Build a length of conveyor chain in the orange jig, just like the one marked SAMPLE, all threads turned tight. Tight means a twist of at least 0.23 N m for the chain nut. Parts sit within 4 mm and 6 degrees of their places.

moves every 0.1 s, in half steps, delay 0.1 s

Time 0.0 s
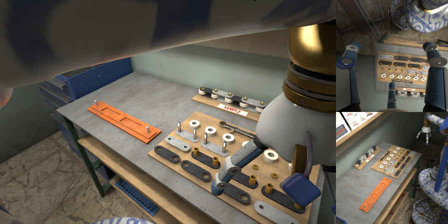C535 R532564291500600499453501588142t500418647i571541647m429541647e458507258

hold
B501503505
B502512517
B503524532
B504534546
B505541558
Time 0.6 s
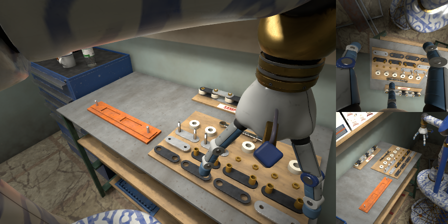C535 R526564308500600499445501583142t500418647i571541647m429541647e455507268

B505546565
B505548567
B505547565
B505542559
B504534548
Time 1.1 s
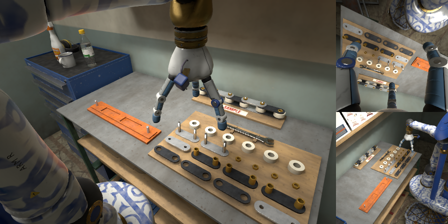C535 R502564349500600499426501568142t500418647i571541647m429541647e443507292

B503524534
B502513518
hold
hold
hold
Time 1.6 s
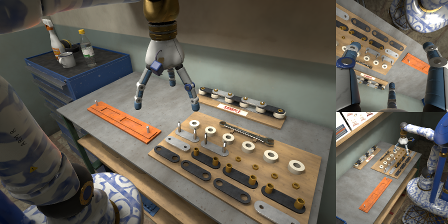C535 R494564358500600499422501563142t500418647i571541647m429541647e439507298

hold
hold
R502502502500504500500
R513510506500524500500
R526518512500546500500
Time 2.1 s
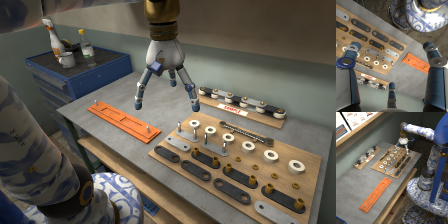C535 R495565358500600499427501569142t500418647i571541647m429541647e439506299

R533522517500558500500
R533524517500560500500
R533526517500562500500
R533526517502562500500
R535524516502562500500
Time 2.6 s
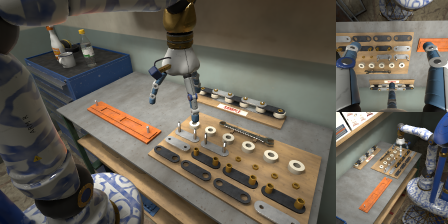C535 R504572363499600499477501597142t500418647i571541647m429541647e442506311

R533524517500562500500
R533526517500562498500
R533526517502560498500
R535524514502560500500
R533524515500560500500
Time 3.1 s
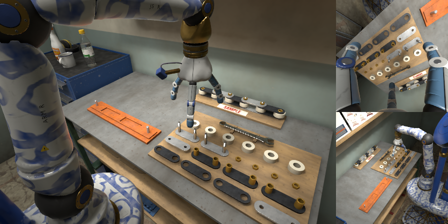C535 R514579368499600500536500593142t500418647i571541647m429541647e447507322

R529522515500552498500
R522516510502542498500
R513508506502524500500
hold
hold
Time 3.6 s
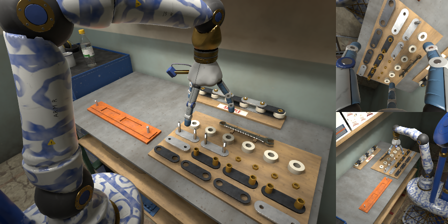C535 R519583370499600500563500578142t500418647i571541647m429541647e450509328

hold
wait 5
Rt500501499i496498500m504498500
Rt500512504i482489506m518489506
Rt500513504i482489505m518489505
Rt500514504i482489504m518489504
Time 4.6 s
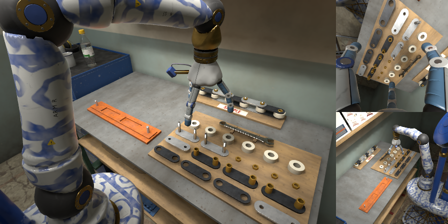C535 R519583370500600500563500578129t500424648i562535650m438535650e450509328

Ri481489502m519489502
Rt500506501i481490501m519490501
Rt500505499i481490499m519490499
Rt500505500i482490498m518490498
Rt500507499i482490496m518490496
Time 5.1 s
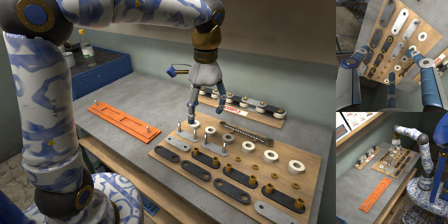C535 R519583370500600500563500578077t500438651i534520652m466520652e450509328

Rt500510499i484491497m516491497
Rt500510498i486492496m514492496
Rt500511497i489493497m511493497
R502500502t500509497i493496498m507496498
R516502507
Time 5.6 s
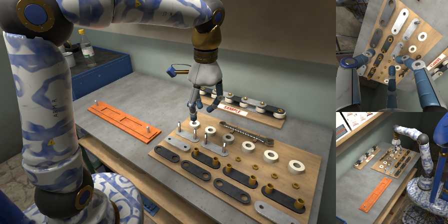C535 R519583370500600500563500578035t500453648i512507647m488507647e450509328

R529506517
R543518527500500498500
R552532530
R550552528
R541570523e533530551
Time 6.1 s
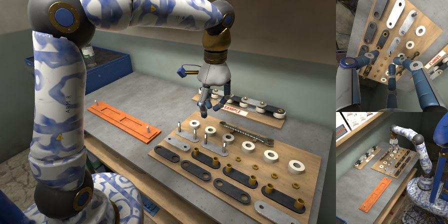C535 R529589377500600500563500578029t500457647i510506647m490506647e459514340

R529580517
R518582511500500498500
R511574504
R505560503
R502544502
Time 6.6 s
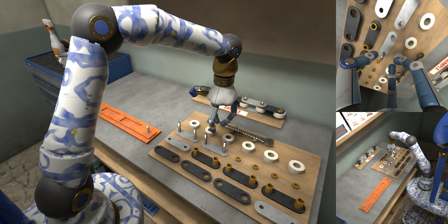C535 R535610380500600499563501578029t500457647i510506647m490506647e465521349

R500528500
hold
R500502500
R500500500
hold
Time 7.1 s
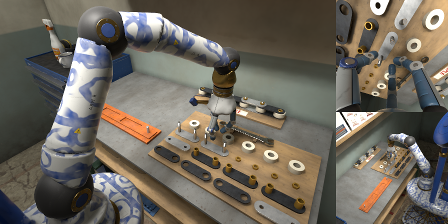C535 R535615380500600500563500578029t500457647i510506647m490506647e466521350

hold
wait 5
R500514500
R500530500
R500542498500502500500
R500546498
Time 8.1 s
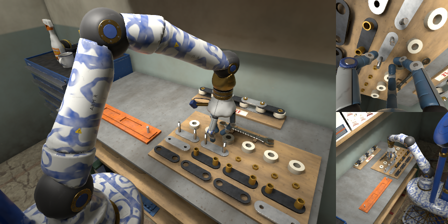C535 R535619380500600500563500578029t500457647i510506647m490506647e467523352

R500544500
R500538500
R500528500
R500518500
R500508500
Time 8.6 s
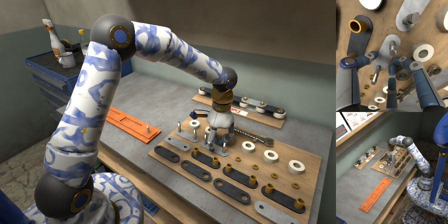C535 R535630380500600500563500577029t500457647i510506647m490506647e470526354

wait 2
Rt500501500
hold
R498500500
Rt500502499
hold
R500500502t500501499
hold
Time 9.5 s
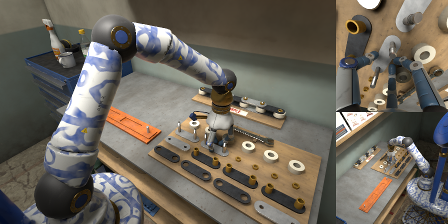C535 R535630380500600500563500577027t500458646i510506647m490506647e470526354

Rt500502501i497498500m503498500
Rt500504501i496497500m504497500
Ri495497500m505497500
Rt500505500i495497500m505497500
Rt500505500
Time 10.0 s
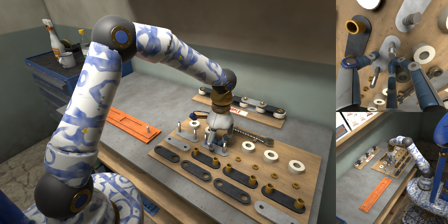C535 R535630380500600500563500577021t500460647i507504647m493504647e470526354

Rt500505500
Rt500505500
Rt500501500i495498498m505498498
Rt500508498i487493492m513493492
Rt500519493i475486480m525486480
Rt500530488i465482467m535481467
Rt500531487i465481466m535481466
hold
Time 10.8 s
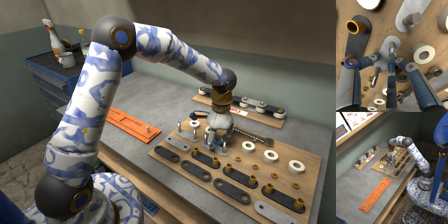C535 R535630380500600500563500577015t500464647i505502647m495502647e470526354

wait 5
R500488500
R500470500
R500444500
R494426501
R472424513
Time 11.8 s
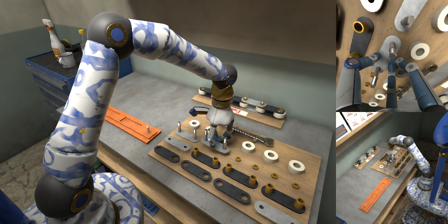C535 R535622380500600500563500577015t500464647i505502647m495502647e466522351

R444434530e451472484
R422460542e445476489
R413484548
R409494550
R407498551
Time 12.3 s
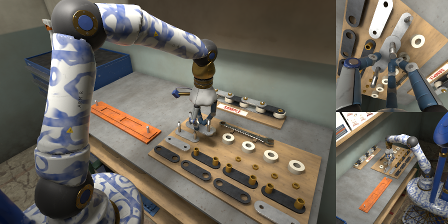C535 R516610390501600500563499577015t500464647i505502647m495502647e452515346

R407500551500500502500
R407498551
R407498549
R407500551
R409502550
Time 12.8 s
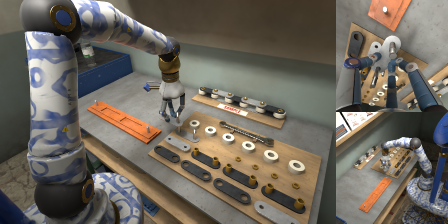C535 R490610403501600500563499577015t500464647i505502647m495502647e443513345

R407504551
R407508549e467506518
R409512548
R411520550
R417530547
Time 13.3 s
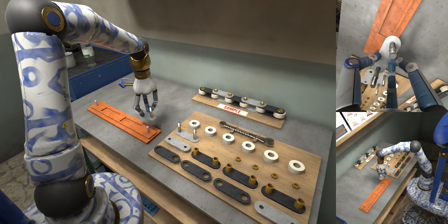C535 R464613417501600500563500577015t500464647i505502647m495502647e434515350

R431540536
R450546527
R472542515
R489530506
R498514500
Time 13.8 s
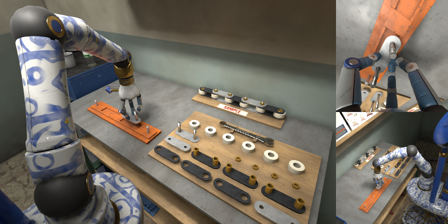C535 R450624424501600499563500577015t500464647i505502647m495502647e430520357

hold
hold
hold
hold
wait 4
R497498492
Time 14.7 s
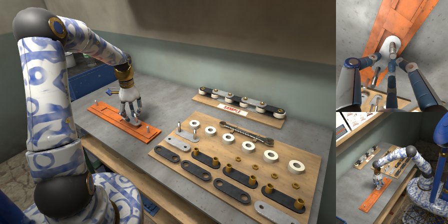C535 R450626424501600500563500577015t500464647i505502647m495502647e430520357

R492498487500498502500
hold
hold
hold
hold
hold
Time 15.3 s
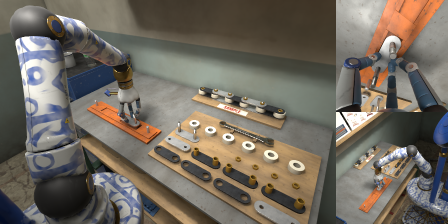C535 R449626423500600500563500578015t500464647i505502647m495502647e430519356

R500498498
hold
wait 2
R502506500
R502514498
R500512498
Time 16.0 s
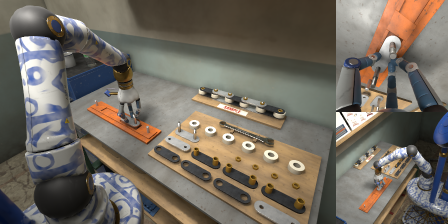C535 R449627422500600500563500578015t500464647i505502647m495502647e430520357

R500508498
R500506500
R500504500
hold
hold
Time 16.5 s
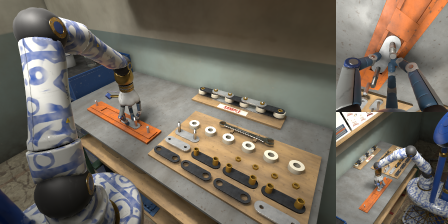C535 R449629422500600500563500578015t500464647i505502647m495502647e430520357

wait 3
R500502500t500488500i497499496m503499496
Rt500481499i506504500m494504500
Rt500480499i505504500m495504500
Rt500491499
Rt500505500i503503500m496504500
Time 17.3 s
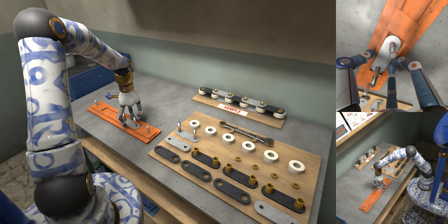C535 R449629422500600500563500578033t500446646i509505647m491505646e430520358

Rt500510501i504503500m495504500
Rt500508501i504504501m495505501
Rt500505501i501501501m499501501
Rt500502500i499499501m502498501
Ri497498500m504496501
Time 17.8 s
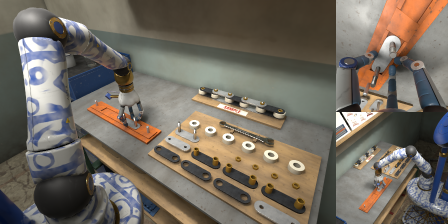C535 R449629422500600500563500578032t500456647i512507647m488508647e430520358

Ri496497500m506495500
Ri497497499m505495499
R500498498i500500499
R500482498m500499498
R504460497i502502500m497503499
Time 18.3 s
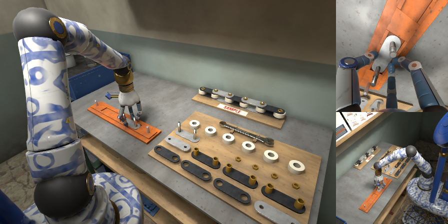C535 R449627422500600500563500578024t500457646i509505646m494502646e430519357

R517442493m496504500
R532434488
R555442478m498502501
R574458471
R586474467
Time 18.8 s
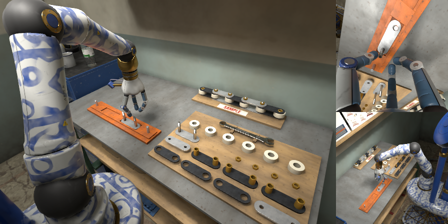C535 R461613418500600500563500578028t500457646i510506646m490506646e435515348

R590486466
R591496464e520502501
R591498464
R589500464
R591500464
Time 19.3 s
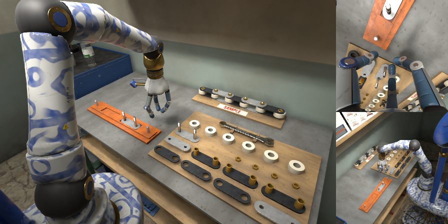C535 R486611409499600500563500578028t500457646i510506646m490506646e443515348

R592500466
R588504467
R576510471
R563512475
R540516485
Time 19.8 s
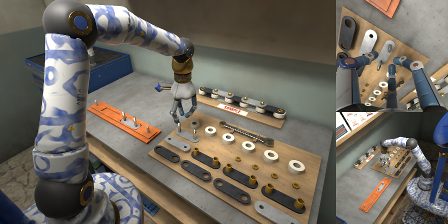C535 R508613400499600500563501578028t500457646i510506646m490506646e452518351

R521518492
R508512497
R502502500500500498500
hold
hold
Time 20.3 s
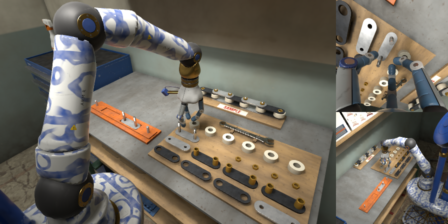C535 R511615400500600500563500578028t500457646i510506646m490506646e454519352

hold
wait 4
R500514498
R500530498
R500540498
R500546498
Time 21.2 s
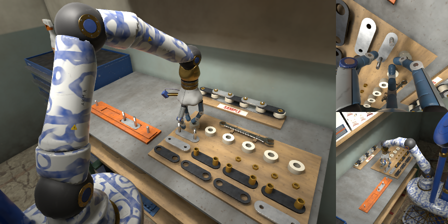C535 R511619399500600500563500578028t500457646i510506646m490506646e455520354

R500546498
R500538500500502500500
R500526498
R500516500
R500508500
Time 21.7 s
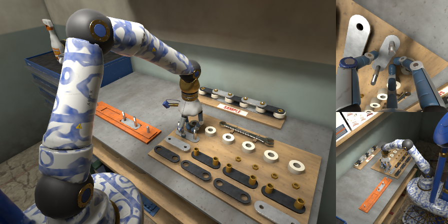C535 R511630399500600500563501577028t500457646i510506646m490506646e457523357

hold
hold
Rt500502500i498499500m502499500
Rt500505500i496498500m504498500
hold
Rt500505500i496497500m504498500
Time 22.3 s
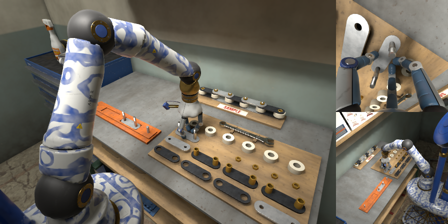C535 R511630399500600500563501577023t500460647i508505647m492505647e457523358

Rt500505500i496497500m504497500
Rt500505500i496498500m504498500
Rt500505500
Rt500502500m503499499
Rt500507498i488494493m511495493
Rt500517495i477488483m523488483
R500500500t500528489i467482470m533482470
R500488500t500530487i466481466m534481467
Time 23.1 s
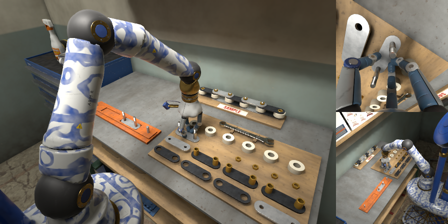C535 R511630399500600499563501577015t500464647i505502647m495502647e457523358

R498470500
R490444504
R480426512
R455428524
R431440536e456482483
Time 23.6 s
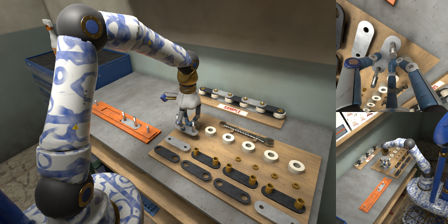C535 R508617401500600500563500577015t500465646i505502647m495503647e451518352

R414460545
R409478550
R407490551
R405496551
R405498551
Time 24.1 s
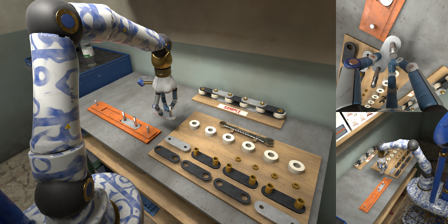C535 R483610413501600500563500577015t500465646i505502647m495503647e441516351

R406500553
R406498553
R405498551
R405500549e463516523
R405504551e460518527
